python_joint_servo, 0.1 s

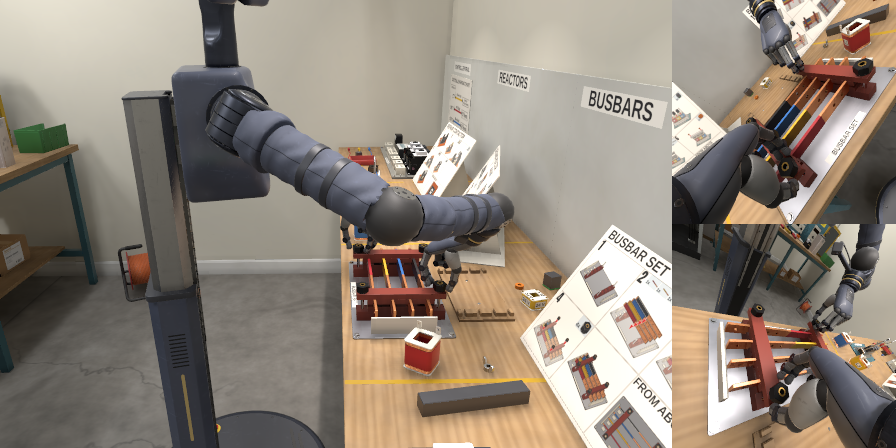R joints 59 45 -73 77 108 -84 -100, 483 -229 941, 0 1 -100, -57 82 1, 35, tips 15 22 124, 24 72 125, 7 72 126, -10 40 66, -22 39 59. L joints 37 36 -76 129 18 -74 50, 366 25 940, -1 -1 -100, -81 58 0, 35, tips 15 -22 124, 23 -72 125, 6 -72 125, -10 -40 66, -21 -39 60. Torso joints 819. Base. Camera 22 -1133 1464, 22 91 -36, 97 -24 -1
right.servo_j([1.030, 0.790, -1.278, 1.346, 1.883, -1.469, -1.743])
right.gripper.move(0.035)
right.move_thumb(0.015, 0.022, 0.124)
right.move_index(0.024, 0.072, 0.125)
right.move_middle(0.007, 0.072, 0.126)
right.move_ring(-0.010, 0.040, 0.066)
right.move_little(-0.022, 0.039, 0.059)
left.servo_j([0.651, 0.632, -1.335, 2.246, 0.309, -1.286, 0.874])
left.gripper.move(0.035)
left.move_thumb(0.015, -0.022, 0.124)
left.move_index(0.023, -0.072, 0.125)
left.move_middle(0.006, -0.072, 0.125)
left.move_ring(-0.010, -0.040, 0.066)
left.move_little(-0.021, -0.039, 0.060)
torso.move(0.819)
base.move(0.000, 0.000, 0.000)

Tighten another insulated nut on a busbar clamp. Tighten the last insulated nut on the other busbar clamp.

right.servo_j([1.108, 0.674, -1.362, 1.244, 1.823, -1.688, -2.063])
right.move_thumb(0.015, 0.022, 0.125)
right.move_little(-0.021, 0.039, 0.059)
left.servo_j([0.539, 0.476, -1.295, 2.239, 0.062, -1.644, 1.181])
left.move_thumb(0.016, -0.022, 0.124)
left.move_little(-0.021, -0.039, 0.059)
